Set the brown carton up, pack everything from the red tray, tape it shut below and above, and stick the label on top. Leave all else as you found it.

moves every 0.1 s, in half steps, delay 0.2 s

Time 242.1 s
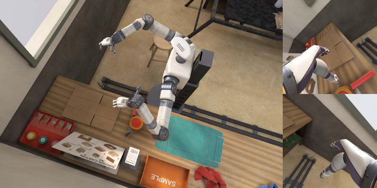C567 R457801466500600500404500529096t515488623i521606624m504606625r487607622l472604602e533775520 L492809354500600500596500471096t515512623i521394624m504394625r487393622l472396602e559814303

hold
R500498500 L500498500
R500492500e500494500 L500494500e500494500
R500486500e500486500 L500486500e500486500
R500480500e500478500 L500480500e500478500
R500474500e500472500 L500474500e500472500
R500466500e500466500 L500466500e500466500
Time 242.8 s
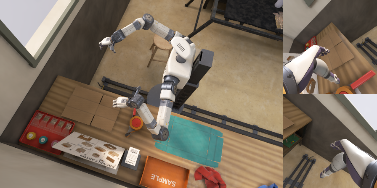C567 R457799466500600500404500529096t515488623i521606624m504606625r487607622l472604602e533773519 L492806354500600500596500471096t515512623i521394624m504394625r487393622l472396602e559811303

R500460500e500462500 L500460500e500460500
R500456500e500458500 L500456500e497458500
R500450500e500454497 L500450500e496454501
R500452500e502454499 L500452500e497454500
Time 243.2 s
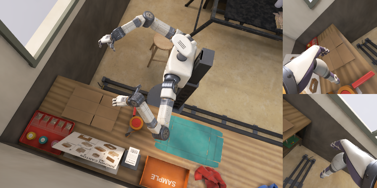C567 R457791466500600500404500529096t515488623i521606624m504606625r487607622l472604602e533764519 L492798354500600500596500471096t515512623i521394624m504394625r487393622l472396602e559803303

R500456500e502458499 L500456500e500456500
R500464500e500464500 L500464500e500464500
R500462500e500462500 L500462500e500464500
R500464500e498462501 L500464500e500464500
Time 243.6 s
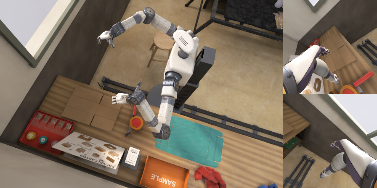C567 R457781466500600500404500529096t515488623i521606624m504606625r487607622l472604602e534755519 L492788354500600500596500471096t515512623i521394624m504394625r487393622l472396602e559794303

R500458500e500458500 L500458500e500458500
R502460499e500460500 L500458500e500458500
R502462499e500462500 L500460500e500460500
R500464500e500462500 L500464500e500462500
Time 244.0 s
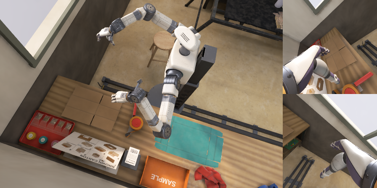C567 R457772466500600500404500529096t515488623i521606624m504606625r487607622l472604602e534746519 L492780354500600500596500471096t515512623i521394624m504394625r487393622l472396602e558785303

R498462501e500462500 L500462500e500462500
R500462500e500462500 L500462500e500462500
R500462500e500462500 L500462500e500462500
R500460500e500462500 L500462500e500462500
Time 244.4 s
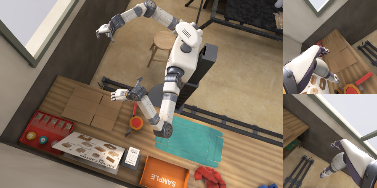C567 R457764466500600500404500529096t515488623i521606624m504606625r487607622l472604602e534738519 L492771354500600500596500471096t515512623i521394624m504394625r487393622l472396602e558777303

R500460500e500462500 L500462500e500462500
R500464500e498462501 L500464500e503464500
R500462500e500460500 L500460500e502460499
R500464500e500462500 L500462500e500462500
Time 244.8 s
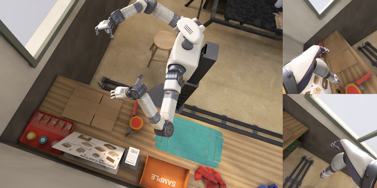C567 R457755466500600500404500529096t515488623i521606624m504606625r487607622l472604602e534730519 L492763354500600500596500471096t515512623i521394624m504394625r487393622l472396602e559769303

R500462500e500462500 L500462500e500462500
R500462500e500462500 L500462500e500462500
R500460500e500460500 L500462500e500460500
R500460500e500460500 L500462500e500460500
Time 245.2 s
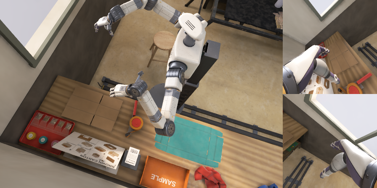C567 R457747466500600500404500529096t515488623i521606624m504606625r487607622l472604602e534721519 L492755354500600500596500471096t515512623i521394624m504394625r487393622l472396602e559760303

R500460500e500460500 L500460500e500460500
R500462500e500462500 L500462500e500462500
R500464500e500462500 L500462500e500462500
R500464500e500464500 L500464500e500464500
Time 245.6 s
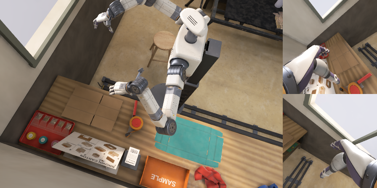C567 R457739466500600500404500529096t515488623i521606624m504606625r487607622l472604602e534713519 L492746354500600500596500471096t515512623i521394624m504394625r487393622l472396602e559752303

R500462500e500464500 L500462500e500464500
R500464500e500464500 L500464500e500464500
R500464500e500464500 L500462500e500464500
R500464500e500462500 L500464500e500464500
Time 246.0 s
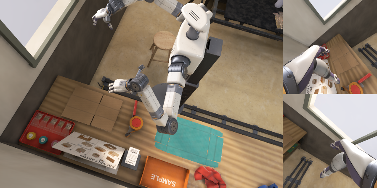C567 R457731466500600500404500529096t515488623i521606624m504606625r487607622l472604602e534705519 L492738354500600500596500471096t515512623i521394624m504394625r487393622l472396602e559744303

R500462500e500462500 L500464500e500464500
R500462500e500464500 L500464500e500464500
R500464500e500464500 L500464500e500462500
R500464500e500464500 L500464500e500462500
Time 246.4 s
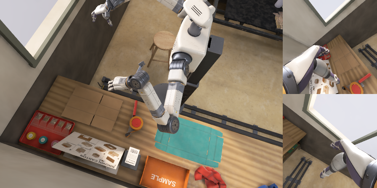C567 R457723466500600500404500529096t515488623i521606624m504606625r487607622l472604602e534697519 L492730354500600500596500471096t515512623i521394624m504394625r487393622l472396602e559736303

R500462500e500462500 L500462500e500462500
R500462500e500462500 L500462500e500462500
R500464500e500464500 L500464500e500464500
R500466500e498466501 L500466500e500466500
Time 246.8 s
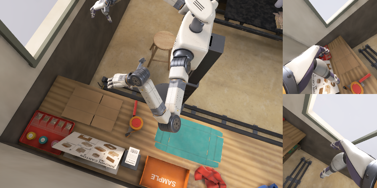C567 R457715466500600500404500529096t515488623i521606624m504606625r487607622l472604602e534689519 L492722354500600500596500471096t515512623i521394624m504394625r487393622l472396602e559728303

R500468500e498464501 L500466500e503464500
R500472500e498466504 L500472500e506466500
R500478500e500474503 L500480500e504476499
R500484500e500482500 L500484500e500484500
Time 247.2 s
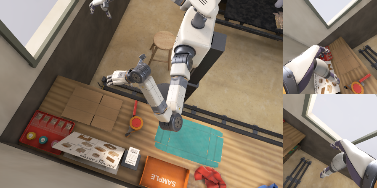C567 R457708466500600500404500529096t515488623i521606624m504606625r487607622l472604602e533682520 L492715354500600500596500471096t515512623i521394624m504394625r487393622l472396602e559720303

R500492500 L500492500e500492500
hold
hold
hold
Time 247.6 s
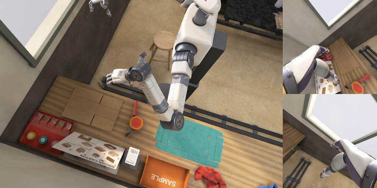C567 R457705466500600500404500529096t515488623i521606624m504606625r487607622l472604602e533679520 L492712354500600500596500471096t515512623i521394624m504394625r487393622l472396602e560718303

hold
hold
B502500504
B506500512
B510500521
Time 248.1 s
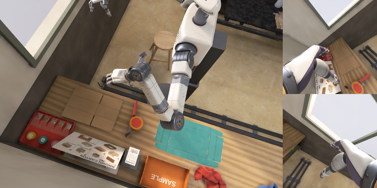C567 R456705465500600500404500528096t515488623i521606624m504606625r487607622l472604602e533679519 L492712353500600500596500472096t515512623i521394624m504394625r487393622l472396602e560718302

B515499529
B519499536
B524499543
B528497551
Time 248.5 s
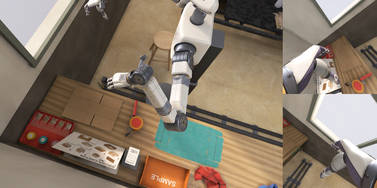C567 R449705454500600500402500520096t515488623i521606624m504606625r487607622l472604602e520679514 L494712346500600500598500480096t515512623i521394624m504394625r487393622l472396602e565718300

B531495557
B535494563
B538492568
B541488573
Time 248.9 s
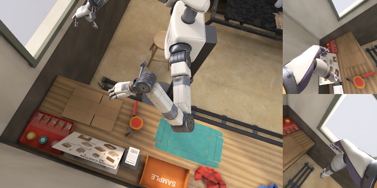C567 R435705432500600500400500503096t515488623i521606624m504606625r487607622l472604602e495679503 L498712332500600500600500497096t515512623i521394624m504394625r487393622l472396602e576718300

B542485575
B544483578
B543480580
B542476581
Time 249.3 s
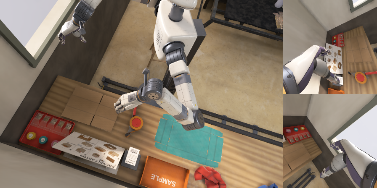C567 R422705402500600500402500480096t515488623i521606624m504606625r487607622l472604602e464679485 L506712319500600500598500520096t515512623i521394624m504394625r487393622l472396602e589718306

B542473583
B540471580
B537470579
B533469576
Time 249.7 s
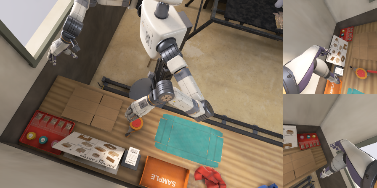C567 R417705372500600500410500456096t515488623i521606624m504606625r487607622l472604602e437679464 L519712313500600500590500543096t515512623i521394624m504394625r487393622l472396602e603718321

B529468573
B525470568
B522471564
B518473558
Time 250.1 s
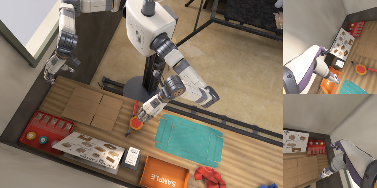C567 R420705350500600500422500438096t515488623i521606624m504606625r487607622l472604602e419679443 L532712315500600500578500562096t515512623i521394624m504394625r487393622l472396602e613718342

B514476551
B511480544
B509483538
B506486530
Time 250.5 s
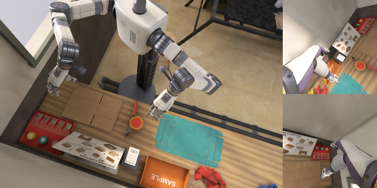C567 R426705337500600500433500426096t515488623i521606624m504606625r487607622l472604602e411679429 L543712321500600500567500574096t515512623i521394624m504394625r487393622l472396602e618718360

B504490522
B503494513
hold
hold
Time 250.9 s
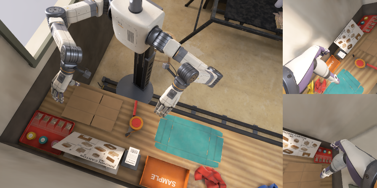C567 R431705332500600500439500421096t515488623i521606624m504606625r487607622l472604602e409679423 L548712324500600500562500579096t515512623i521394624m504394625r487393622l472396602e620718369

hold
hold
hold
hold
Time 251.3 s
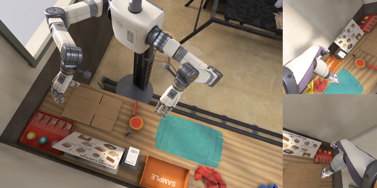C567 R431705332500600500439500421096t515488623i521606624m504606625r487607622l472604602e409679423 L548712324500600500562500579096t515512623i521394624m504394625r487393622l472396602e620718369

hold
hold
Lt517491502i501493497m500497500
Lt548461497i502480490m500484497r499493498l499498499
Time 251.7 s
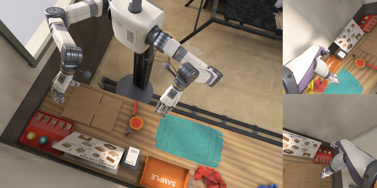C567 R431705332500600500439500421096t515488623i521606624m504606625r487607622l472604602e408679423 L548712324500600500561500579096t515512623i521394624m504394625r487393622l472396602e620718369

Lt560431479i504471482m500471491r498479491l496494496
Lt540411459i505468475m500462481r496474486l492488490
Lt501418454i504479482m500469480r496472481l490486487
Lt482447468m501484488l492487487
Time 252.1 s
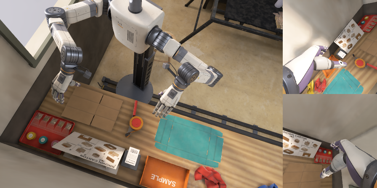C567 R431705332500600500439500421096t515488623i521606624m504606625r487607622l472604602e408679423 L548712324500600500561500579070t577451607i525368609m504366617r486375614l468391599e620718369

Lt480475485i501496495m501492493r499490490l495491490
Lt488493498r499495495
Lt493497500i500499498m500498498
Rt518509502i501507497m500503500r500501500 Lt496498500l499497496
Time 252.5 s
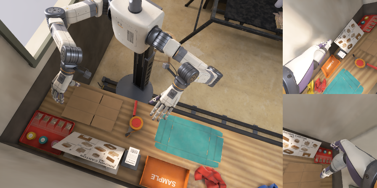C567 R431705332500600500439500421096t515488623i521606624m504606625r487607622l472604602e408679423 L548712324500600500561500579031t559398575i527357598m505347602r483357599l461380589e620718369

Rt548539497i502520490m500516497r499508497l499502499 Lr500500499
Rt560569479i504529482m500529491r498521491l496506496 Lt499499499r500501500
Rt539589459i505532475m500538481r496526486l492512490
Rt501582455i504521482m500531480r496527481l490514487 Lt501500500
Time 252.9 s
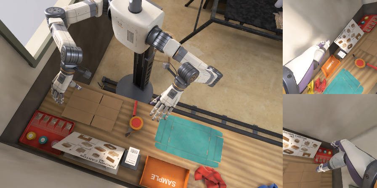C567 R431705332500600500439500421088t560519621i523622616m504622623r487615619l471606601e408679423 L548712324500600500561500579030t555396575i527357597m505347602r482356600l461380589e620718369

Rt482553468m501516488r497517486l492513486 Lr500501500
Ri501504495m501508493r499511490 Lr500497496
Rt490507498r499505495 Lt501500500
R500500500500500497500t493504499i500501498m500502498 L498504501501500502500t499500500
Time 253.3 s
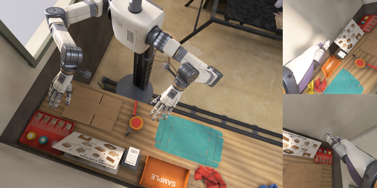C567 R431705332500600500439500421032t562600576i527642599m504652604r483642600l462619590e408679423 L548712324500600500561500579030t556396574i527357597m505347602r483360603l461380589e620718369

R498504501503504485500 L493526501509494508500
R495510504505508466500 L484552500518486518500t499500500
R494518508508512448500t501500499m500500499 L473584502530478529500
R492524509511516433500t501500500 L461608504538472538500t499499500
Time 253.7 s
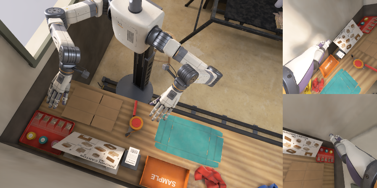C567 R431706332512599502437509423030t556604575i527643597m505654602r482645598l461620589e407681423 L546718325493600507558498582030t556397574i527357597m505347602r483358602l461380589e621721371

R494524511515520426500 L454620508542466540500t500499500e513554555
R494524511518522426500t499500500 L449620512543464537500t501500500
R496522514522524428500t501500500 L445616513542462533500
R496522514524526429500t499501500 L441614514540462531500
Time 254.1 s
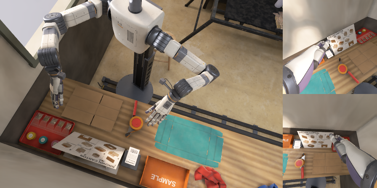C567 R432710335560579507442549435030t557603574i527643597m505653601r482645598l461620589e403691424 L536742327462588530539486591030t556396574i527357597m505347602r483358601l461380588e623732381

R495522515528526431500 L436612518538462525500t501500500
R495522515529526433500 L433608521535462522500e497510503
R495522515532526433500t499500500 L427606523533460519500e491510489
R495522515533524434500 L426602524530462514500t499500500e479524479
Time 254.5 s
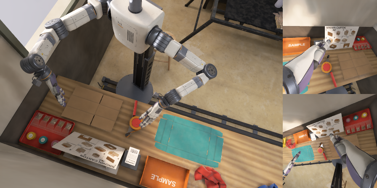C567 R432713338593537503467585459030t556604574i527643597m505653601r482645598l461620589e400703425 L521765331436567538518465592031t558397574i527357597m505347602r483358601l461380588e623737385

R492520515537524436500 L424596528525464510500t498499500e462556483
R493522517540524436500 L421596531521462509500e444598506
R493520517540522436500 L415592536515462505500t499500500e422630533
R492520518540520436500 L411586540511464504500e405640555
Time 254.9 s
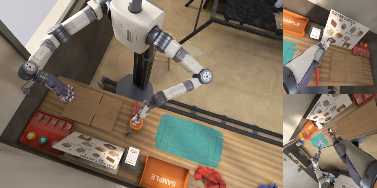C567 R431716340599491489508599488030t556604574i527643597m505653601r482645598l461620589e398717428 L504786336421553530498448585030t557396574i527357597m505347602r483358601l461379588e616749383

R490520516541518438500 L407578543505466503500
R490520516543518439500 L404574545498468504500t499500500
R490520516544518438500 L403566547490470503500t499499500
R489522518544516438500 L406554547485472505500e384570611
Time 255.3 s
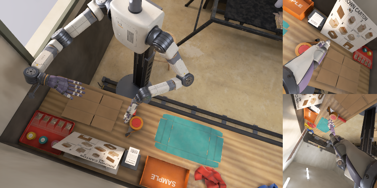C567 R429718343582455466552584514030t556604574i527643597m505653601r482645598l461620588e397733435 L484804345414549512479443579031t556397574i527357597m505347602r483358601l461379588e593777398

R486524517544514438500 L422538541485478505500e407542594
R486522515544512438500 L447524530487484503500e440520559
R488524513545510435500 L473514515t501500500e473508526
R486526512543510437500l499502497 Le494502505
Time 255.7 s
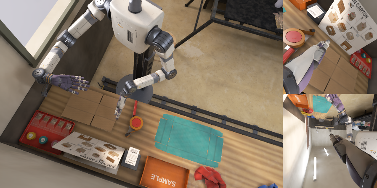C567 R424723345551440439585544529030t556604574i527643597m505653601r482645598l461621588e398748447 L466812352412546493467450580030t556396574i527357597m505347602r483358601l461379588e573787416

R485528513543508437500
R482528516542508435500 Lt497499500
R480530517540506434500 Lt496499500
R477530517539506435500 Lt497499500
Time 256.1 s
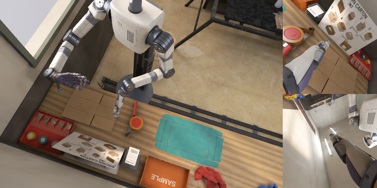C567 R420729347518447417595489528030t556604574i527643597m505653601r482645598l460620589e401761460 L466813353412546491467451580030t557396574i527357597m505347602r483358601l461379588e572788417

R478532514540506434500 Lt501501500
R478536514539506432500 L500500500t502501500
R478538514536504432500 L500500500498500501500
R476540515535504430500
